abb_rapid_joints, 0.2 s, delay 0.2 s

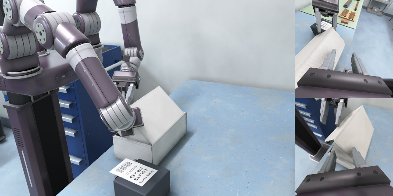R joints 17 47 49 41 -140 -85 -160, 453 -159 151, -29 76 -58, 87 47 17, 50. L joints -14 17 58 99 -72 -53 -172, 354 -57 170, 12 -81 -57, -99 -15 0, 49. Torso joints 780. Base. Camera 852 -823 571, -41 82 -40, 90 43 -5
T_ROB_R: MoveAbsJ [16.8,47.0,49.4,41.3,-140.0,-84.5,-160.1], vmax, fine, tool0;
T_ROB_R: g_MoveTo 50.0;
T_ROB_L: MoveAbsJ [-13.6,16.7,58.0,98.7,-72.3,-52.7,-172.5], vmax, fine, tool0;
T_ROB_L: g_MoveTo 49.2;
Set_torso [780.2];
Set_base [0.0,0.0,0.0];

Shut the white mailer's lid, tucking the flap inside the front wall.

T_ROB_R: MoveAbsJ [16.8,47.2,49.3,41.2,-140.1,-84.6,-160.1], vmax, fine, tool0;
T_ROB_R: g_MoveTo 49.9;
T_ROB_L: MoveAbsJ [-13.2,21.8,56.9,93.6,-73.3,-52.2,-171.3], vmax, fine, tool0;
T_ROB_L: g_MoveTo 49.6;
